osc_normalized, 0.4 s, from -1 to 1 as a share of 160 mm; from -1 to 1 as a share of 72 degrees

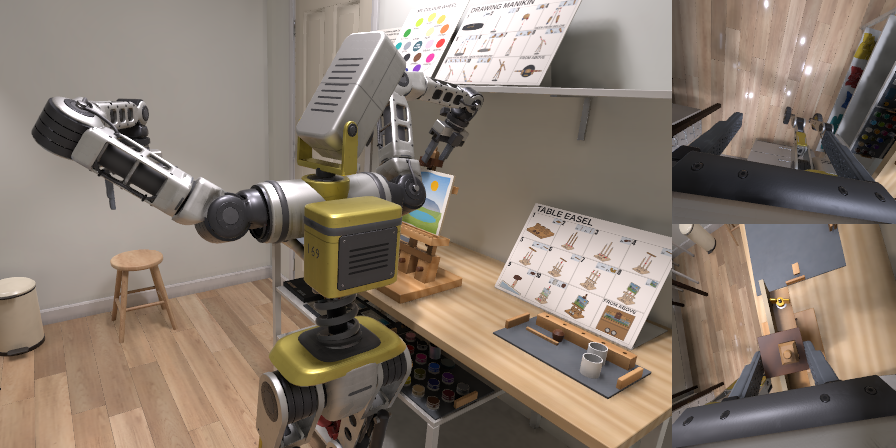R 272 -533 394, 41 20 -89, 0 -98 -22, 53. L 382 315 329, 0 0 -100, 0 -100 0, 110. Base. Camera -776 494 612, 81 -52 -29, -53 -85 3

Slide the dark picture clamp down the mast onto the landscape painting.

[0.000, 0.022, -0.093, 0.000, 0.000, 0.000, 0.21, 0.000, 0.000, 0.000, 0.000, 0.000, 0.000, -1.00, 0.000, 0.000, 0.000]
